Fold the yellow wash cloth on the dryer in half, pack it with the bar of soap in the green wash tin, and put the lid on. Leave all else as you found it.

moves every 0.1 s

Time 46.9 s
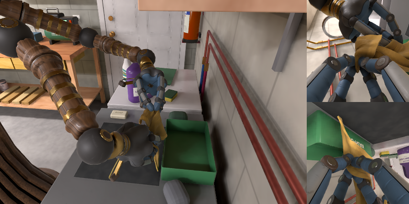C532 R498619376544560567474437573010t500475685i506488678m490504674r486493682e394530393 L501589386512529405435575515003t500512680i515498681m504490681r489506681e409561521

R499477505 L497483501
R499475505 L495479501
R499474506 L495476501
R498475506 L495477501e504496496
R499476505 L496481501
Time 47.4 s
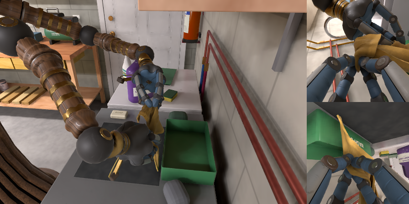C532 R498618376544560567474437573009t500475685i506488678m489504674r486493682e394530393 L499585387512529405435575514003t500512680i515498681m503490681r489507681e409558523

hold
R499476505
hold
hold
R499475505 L497482500
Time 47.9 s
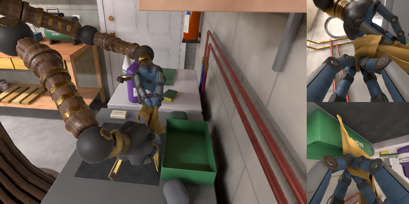C532 R498618376544560567474437573010t500475685i506488678m489504674r486493682e394530394 L499585387512529405435574514003t500512680i515498681m503490681r489507681e409558523

R499474505 L495478500
R499473505 L494477500
R500472505 L494478500
L495480500
hold
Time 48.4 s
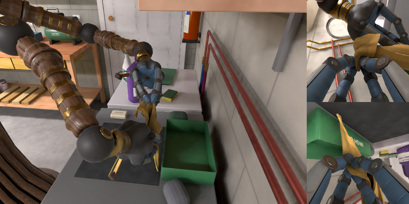C532 R498617376543560567474437573010t500474685i506488678m488504674r485492682e394529394 L498581386512529405435574515003t500513680i514498681m503490681r488508682e410556525

R499474505r546508464
hold
hold
L496482501
R500473505 L495480501
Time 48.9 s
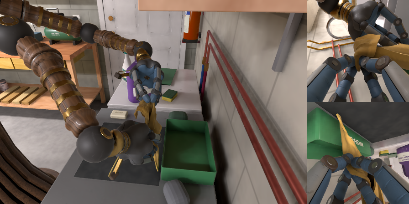C532 R498617376543560567474436573010t500474685i506488678m488504674r485492682e394529394 L497581387512529405435574515003t500513680i514498681m502491681r488509682e410556525

L495479500
R499473505 L495479500
L496480501
R500473505 L496482501
Lr546489464
